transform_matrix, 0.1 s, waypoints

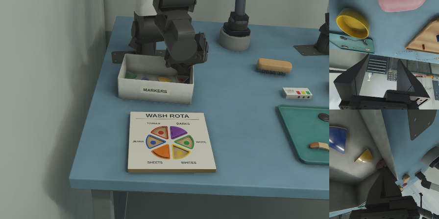R 197 -226 29, -19 51 -84, -86 32 39, 0. L 310 318 121, 62 -15 -77, 25 97 1, 75. Camera 897 -433 484, -76 18 -63, 19 98 7
right matrix: -0.467 -0.862 -0.194 0.197 -0.799 0.318 0.511 -0.226 -0.379 0.394 -0.837 0.029; gripper: 0.000
left matrix: -0.742 0.253 0.621 0.310 0.201 0.968 -0.154 0.318 -0.640 0.011 -0.768 0.121; gripper: 0.075

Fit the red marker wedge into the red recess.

right matrix: -0.471 -0.859 -0.203 0.197 -0.801 0.319 0.507 -0.225 -0.370 0.401 -0.838 0.028
